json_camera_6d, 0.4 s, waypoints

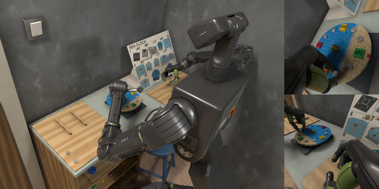R 153 -71 1379, -30 95 -2, -95 -30 10, 13, tips 17 27 107, 17 67 108, 6 43 74, -10 40 66, -21 39 60. L -122 59 1240, -10 79 60, 14 61 -78, 4, tips 15 -33 124, 16 -59 125, 7 -46 63, -11 -42 56, -22 -41 51. Base. Camera 864, 9 -79 -61
{"right": {"position": [0.153, -0.071, 1.379], "rotation": [-0.088, -0.052, -0.995, -0.949, -0.300, 0.100], "gripper": 0.013, "thumb": [0.017, 0.027, 0.107], "index": [0.017, 0.067, 0.108], "middle": [0.006, 0.043, 0.074], "ring": [-0.010, 0.040, 0.066], "little": [-0.021, 0.039, 0.060]}, "left": {"position": [-0.122, 0.059, 1.240], "rotation": [0.986, -0.010, 0.168, 0.139, 0.611, -0.780], "gripper": 0.004, "thumb": [0.015, -0.033, 0.124], "index": [0.016, -0.059, 0.125], "middle": [0.007, -0.046, 0.063], "ring": [-0.011, -0.042, 0.056], "little": [-0.022, -0.041, 0.051]}, "base": [0.000, 0.000, 0.000]}

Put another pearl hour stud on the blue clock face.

{"right": {"position": [0.152, -0.071, 1.379], "rotation": [-0.088, -0.052, -0.995, -0.949, -0.300, 0.100], "gripper": 0.014, "thumb": [0.017, 0.027, 0.107], "index": [0.018, 0.067, 0.108], "middle": [0.006, 0.044, 0.074], "ring": [-0.010, 0.040, 0.066], "little": [-0.021, 0.039, 0.060]}, "left": {"position": [-0.122, 0.059, 1.241], "rotation": [0.986, -0.010, 0.168, 0.139, 0.610, -0.780], "gripper": 0.008, "thumb": [0.015, -0.030, 0.124], "index": [0.016, -0.062, 0.125], "middle": [0.007, -0.045, 0.063], "ring": [-0.011, -0.043, 0.055], "little": [-0.022, -0.041, 0.050]}, "base": [0.000, 0.000, 0.000]}
